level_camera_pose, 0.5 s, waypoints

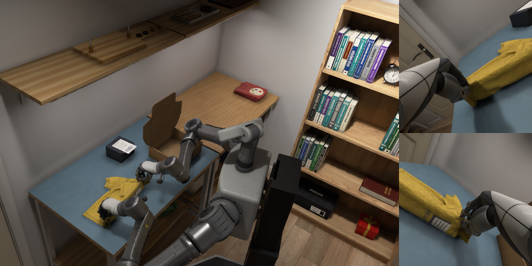R -155 1312 1301, -24 96 13, -85 -27 45, 0, tips 19 51 131, 28 63 135, 6 61 135, -11 57 131. L -277 1313 1067, -24 96 13, 85 27 -44, 0, tips 19 -51 131, 21 -64 136, 6 -60 135, -11 -55 131. Base. Camera 2161, 6 60 80, 99 -10 0
R461828575476596513415473545000t500500500i500500500m500500500r500500500 L431828517476596513585527456000t500500500i500500500m500500500r500500500 B500500500

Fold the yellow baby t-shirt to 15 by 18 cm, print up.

R467834572473595515416469544000t503525486i494481491m499490495 L437834514473595514584530455000t503474486i501525489m500510495
